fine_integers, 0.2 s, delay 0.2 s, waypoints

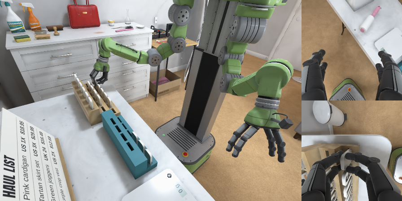R 551 -402 55, 33 -3 -94, -94 9 -33, 3, tips 18 -26 148, 18 -7 134, -18 -7 134, -18 -27 147. L 421 489 187, 37 31 -88, 74 -67 7, 126, tips 18 74 147, 18 -74 147, -18 -74 147, -18 74 147. Base. Camera 895 496 611, -54 -59 -60, -77 64 6
55074,-40211,5512,-19508,21390,-3609,331,1843,-2636,14804,1842,-705,13375,-1842,-726,13403,-1842,-2746,14746,42114,48915,18729,-26590,-12150,-7154,12610,1842,7401,14657,1842,-7408,14653,-1842,-7408,14653,-1842,7408,14653,0,0,0

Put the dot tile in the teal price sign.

55019,-40220,5389,-19405,21502,-3585,0,1843,-2357,14734,1842,-1101,13071,-1842,-915,13188,-1842,-2569,14726,42111,48984,18656,-26589,-12148,-7153,12610,1842,7401,14657,1842,-7409,14653,-1842,-7409,14653,-1842,7409,14653,0,-48,0
